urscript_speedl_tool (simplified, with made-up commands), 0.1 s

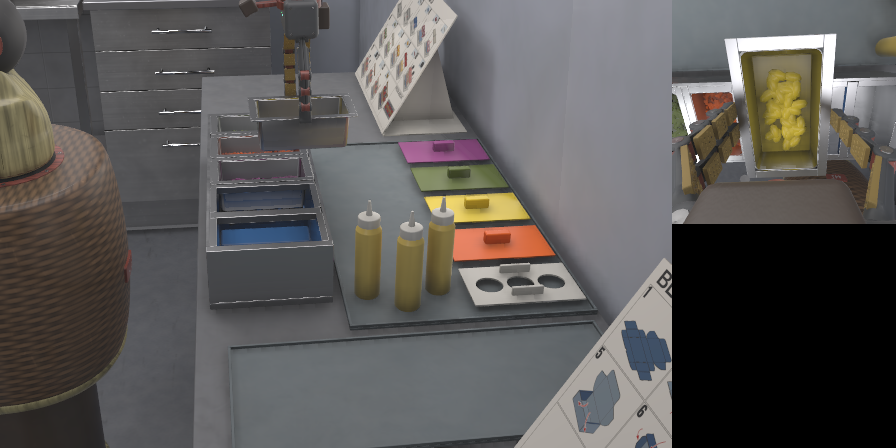R -53 515 1391, 1 100 1, 13 1 -99, 107. Base. Camera 749, 0 47 88, 100 -1 0

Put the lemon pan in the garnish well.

speedl(in_tool([-0.150, 0.163, 0.038, -0.01, 0.02, -0.05]), a=5)
rq_move(70)
set_base([0.000, 0.000, 0.00])
